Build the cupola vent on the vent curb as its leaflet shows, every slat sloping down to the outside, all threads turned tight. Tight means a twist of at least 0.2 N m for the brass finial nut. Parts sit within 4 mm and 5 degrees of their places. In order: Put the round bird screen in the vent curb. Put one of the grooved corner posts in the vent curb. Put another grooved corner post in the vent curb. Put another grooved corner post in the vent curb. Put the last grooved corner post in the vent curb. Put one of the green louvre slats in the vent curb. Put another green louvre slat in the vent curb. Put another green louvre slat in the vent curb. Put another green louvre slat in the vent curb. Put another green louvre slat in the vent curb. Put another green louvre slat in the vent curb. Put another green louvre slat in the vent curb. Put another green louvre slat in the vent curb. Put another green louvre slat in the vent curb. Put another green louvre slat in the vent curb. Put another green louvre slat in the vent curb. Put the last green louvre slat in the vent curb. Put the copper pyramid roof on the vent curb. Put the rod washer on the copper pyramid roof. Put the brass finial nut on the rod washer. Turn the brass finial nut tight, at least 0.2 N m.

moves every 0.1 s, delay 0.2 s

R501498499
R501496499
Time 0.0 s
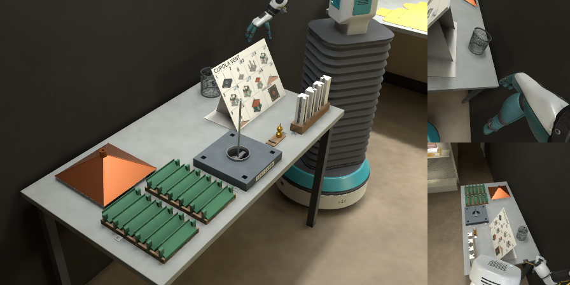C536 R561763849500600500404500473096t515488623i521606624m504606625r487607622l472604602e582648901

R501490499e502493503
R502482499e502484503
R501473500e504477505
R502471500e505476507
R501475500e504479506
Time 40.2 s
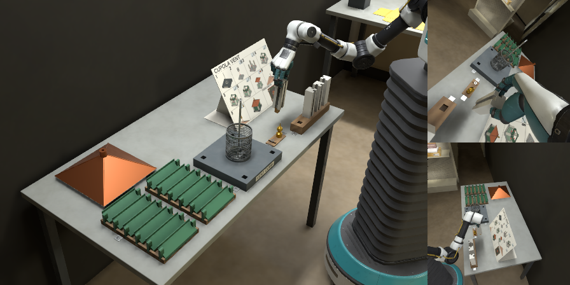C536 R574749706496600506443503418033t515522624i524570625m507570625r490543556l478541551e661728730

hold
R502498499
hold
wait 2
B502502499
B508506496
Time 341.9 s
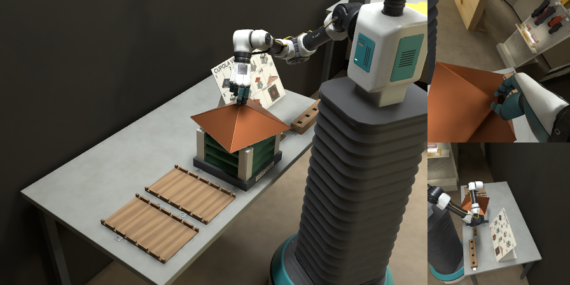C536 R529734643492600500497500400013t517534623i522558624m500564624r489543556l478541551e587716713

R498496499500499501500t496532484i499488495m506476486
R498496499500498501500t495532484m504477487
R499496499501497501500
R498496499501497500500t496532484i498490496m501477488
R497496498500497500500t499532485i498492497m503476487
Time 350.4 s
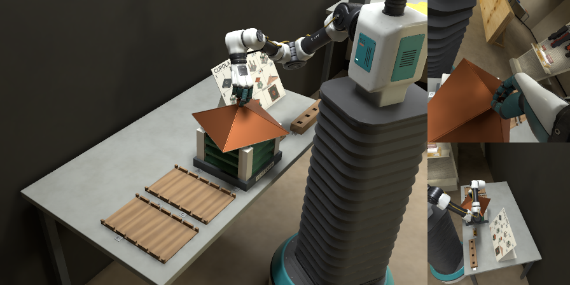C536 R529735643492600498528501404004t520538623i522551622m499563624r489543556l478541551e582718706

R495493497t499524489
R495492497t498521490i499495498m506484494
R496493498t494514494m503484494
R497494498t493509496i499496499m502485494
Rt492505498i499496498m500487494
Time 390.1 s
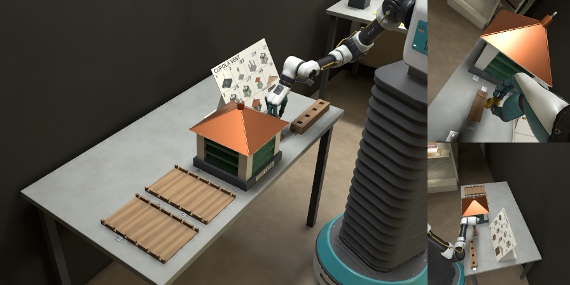C536 R567776683503600504428505430017t515529624i524560625m506560626r490542556l478542551e652725738

R474445477501482498500
R473445476500482499500
R472446474499482499500
R472450471497482500500
R471452468496483501500
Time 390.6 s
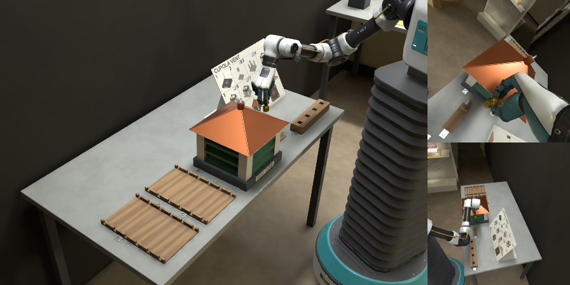C536 R551747670505599509456511411017t515529624i524560625m506560626r490542556l478542551e623720717

R470454466496483501500
R470454465496483502500
R472455464495484502500
R475457466496485503500
R481467471497487503500
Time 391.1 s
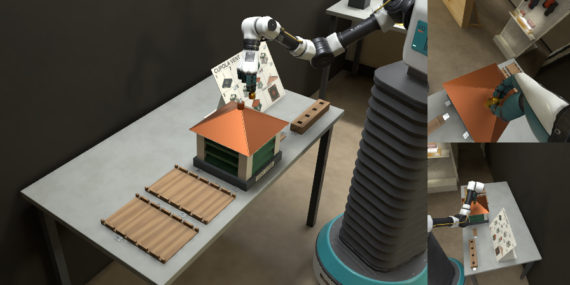C536 R535724653502600503487504401017t515529624i524560625m506560625r490542556l478542551e603704689

R487479478498490503500
R494492488499495502500t500516495m500490495r500501499
R498499495
R501502499500500501500
hold
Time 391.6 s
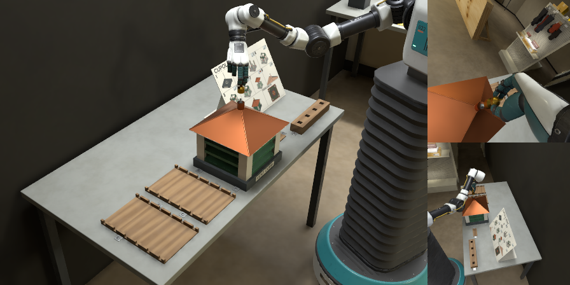C536 R527713642499600499504499400017t515528624i524560625m506560625r490543556l478542551e597689678

R502499499
hold
hold
Rt501517495i499494498
hold
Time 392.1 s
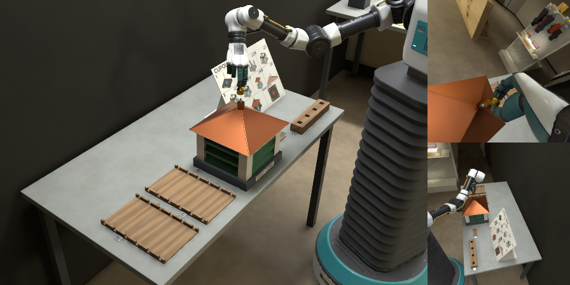C536 R526714641498600499504499400017t515528624i524560625m507560625r490543556l478542551e597690677

hold
hold
R504496501
hold
hold
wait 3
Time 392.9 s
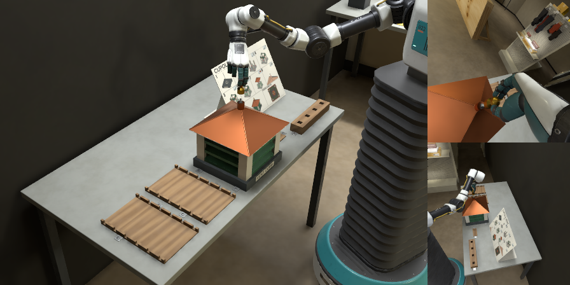C536 R527714642498600499504499400017t515528624i524560625m507560625r490543556l478542551e598690678

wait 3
R503502499
R503506499501499501500
R503509499
R502510499501500500500
R502510499
R502507499
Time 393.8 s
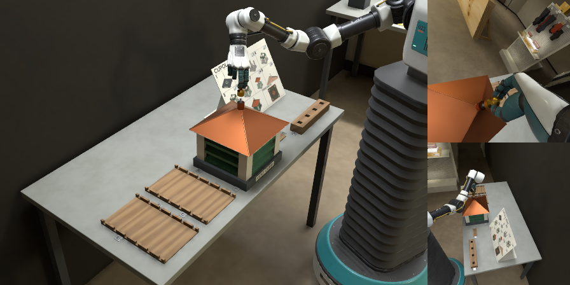C536 R527717642498600500505500400017t515528624i524560625m507560625r490543556l478542551e598692678

R502505500
R502503500
hold
hold
hold
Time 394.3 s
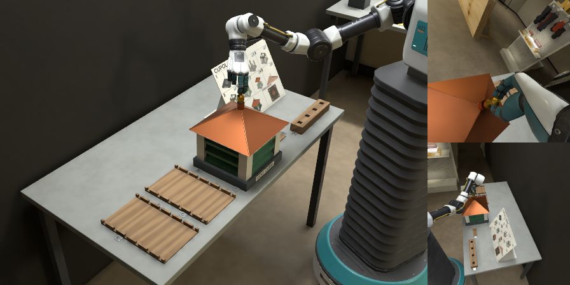C536 R527722642498600500505501400017t515528624i524560625m507560625r490543556l478542551e599693678

R502500499
R502503500500503500500
R502503500500517500500
R501500500500533500500
R501500500500544500500
R501500500500550500500
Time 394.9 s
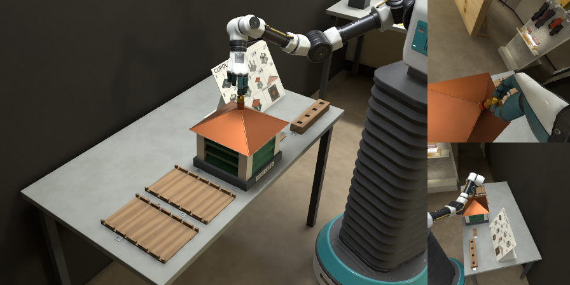C536 R527723642498600501489501401017t515528624i524560625m507560625r490543556l478542551e602701680

R501500501500552500500
R501500501500553500500
R501500501500553500500
R501500502500553500500
R502500502500554500500t503517495i499495499m499490495
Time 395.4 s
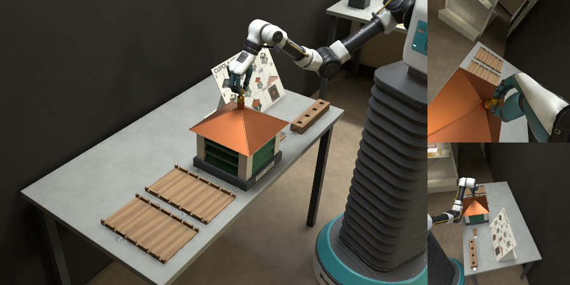C536 R527723642500600501422501438017t515528624i524560625m507560625r490543556l478542551e611713676

R502500502500553500500
R502500502500554500500
R503500502501553500500
R503500501501553500500
R503500501501554500500
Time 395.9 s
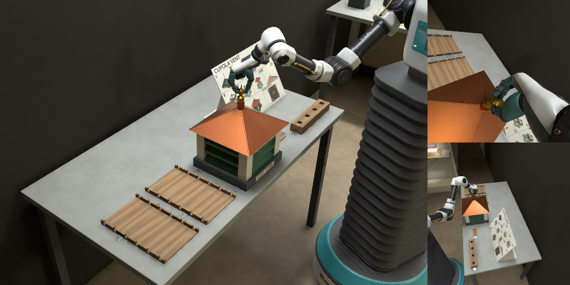C536 R527723643501600500404501526017t516528624i525560625m507560624r490543556l478542551e617712660

R503500501501548500500
R503499501501540500500
R503499501501533500500t500517495i498494498
R503499501500528500500
R503499501500516500500
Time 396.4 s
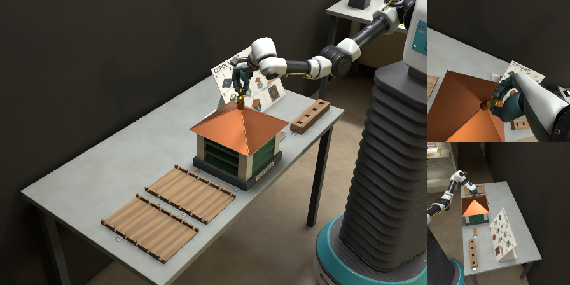C536 R527723643500600500457500590017t516528624i525560625m507559624r490543556l478542551e610695649

R503499501500506500500
hold
hold
R503500501t500512497i499496499m499494498
Rt500503500i500499500m500499500
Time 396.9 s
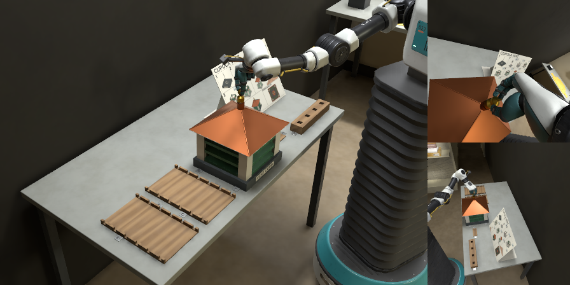C536 R527723643500600500482500598017t516528624i524560625m507559624r490543556l478542551e607684647

Rt500498500i500502500m500502500
Rt500497500i500503500m500503500
Rm500503500
hold
R501497499500496500500
R501497499500485500500
R502498499500475500500
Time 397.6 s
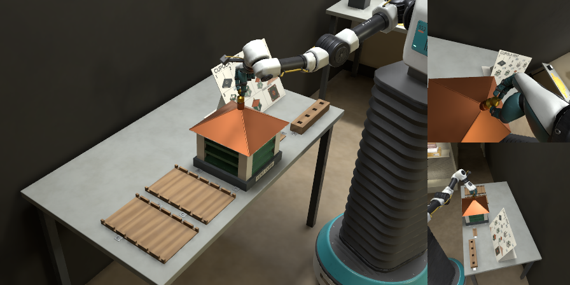C536 R528723643501600500481500598024t516524624i524563625m506563625r490543556l478542551e607685648

R504499500500470500500t500502500i500503500m500502500r500498502l500499502
R503498500500465501500t499503500m500503500r500499504l500499503
R502499499500456501500r500498507l501498506
R501499499500449500500l501499503
R501498500500446500500r500500504l501498504
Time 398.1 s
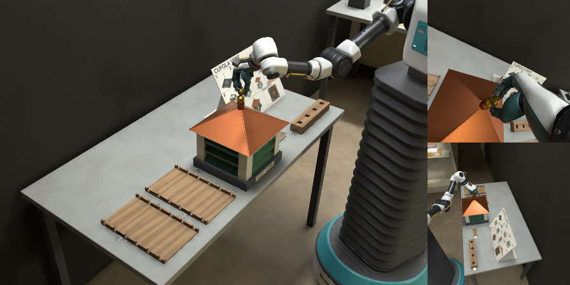C536 R528723643500600500436501577024t516526624i524566625m506565625r490542559l478541553e615705653

R501497500500445501500m500501501r500500502l501499503
R502498500500444501500r500500502
R502498499500443500500
R501498499500443500500r500499501l500500501
R501498499500443500500r500499501
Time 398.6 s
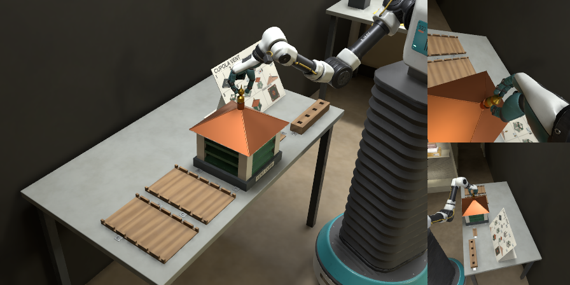C536 R528723643500600500400500500025t515527624i524567625m507566625r490541564l479539558e617715665

R501498499500444500500
R501498499499443499500
R501498499499444499500
R501497500499450499500
R501497499499462499500
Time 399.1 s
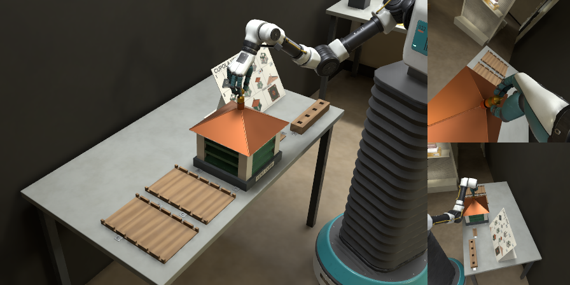C536 R527724643499600501456501410025t515527624i524567625m506567626r490540566l479539559e605705681

R501497499499472500500
R502498500500476500500
R502498500500477500500
R502497500500483500500
R503497499500491500500
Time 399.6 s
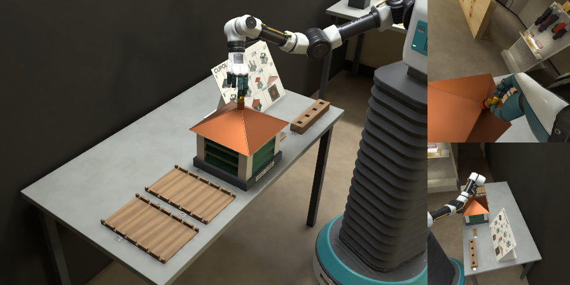C536 R527724642500600500515500401025t515527624i524567625m506567626r490540566l479539559e597686676

R503498500
hold
hold
Rt500505500i500495500m500494500
R503497501501502501500
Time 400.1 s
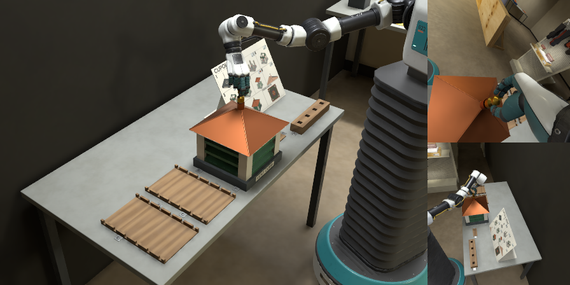C536 R527723642500600500527500404025t515527624i524567625m506567626r490540566l479539559e595681674

R502497501501510501500t500505500i500495500m500494500
R503498501500519500500t500503499i499498499m500498498
R503498501500524500500t501509497i499495498m499495497r500501499l500500499
R503498500500525500500t502516495i498492497m499492496r500500497l501500497
R502498500500531500500t503517495i498491497m499490496
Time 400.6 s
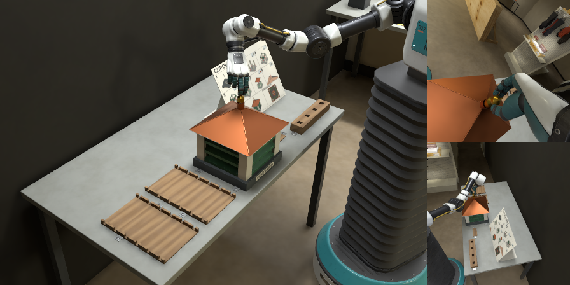C536 R527723643500600500509501400019t514529625i524564626m507564626r490540566l479539559e598690677

R502498500500543500500m500490496r500500497l501501497
R503498499500552500500r500500497l501501497
R503498499500556501500
R502498499500555501500r500500497l500500498
R502498499500556500500r500501497l500500498
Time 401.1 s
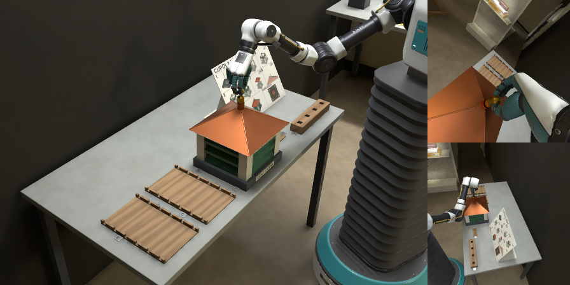C536 R527723643500600501441501419017t514531624i523563625m506563625r490540561l479540555e607708681

R502498499500556500500
R502498499500556500500
R502498499501556500500r500501498l500501498
R502498499501556499500
R502498499501555499500
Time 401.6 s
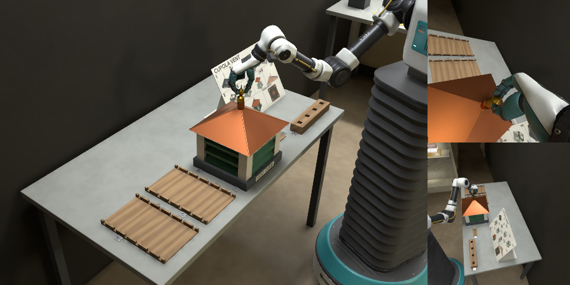C536 R527723642500600499400500506017t515531624i523563625m506563625r490541558l479540553e617715666

R502498499501555500500r499501499l500501499
R502498499501550500500
R502498500501540500500
R502498500500533500500
R501498500500530500500
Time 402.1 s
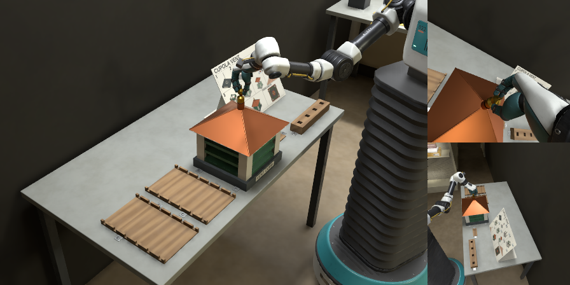C536 R527723642501600500445501584017t515531624i523563625m506563625r490542556l478542551e613701651

R502498500500521500500
R502498500500510500500
hold
hold
Rt502515496i499492498m499492497r500501500
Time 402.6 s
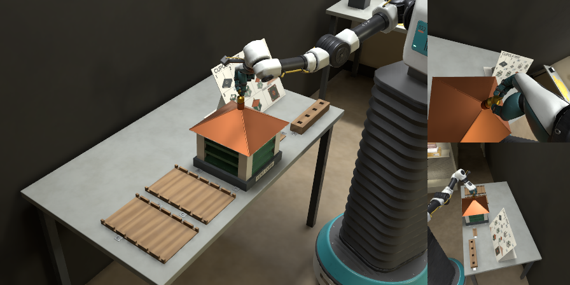C536 R527723642501600500479500598017t515531624i523563625m506562625r490542556l478542551e607684647

Rt501507498i500496499m500496499
Rt500499500i500501500m500501500r500499500
Rt500497500i500503500m500503500r500499500
Rm500503500
hold
Ri499500500
R502498500500491500500m500501500l500500501
R502497500500480500500r500499502l500500502
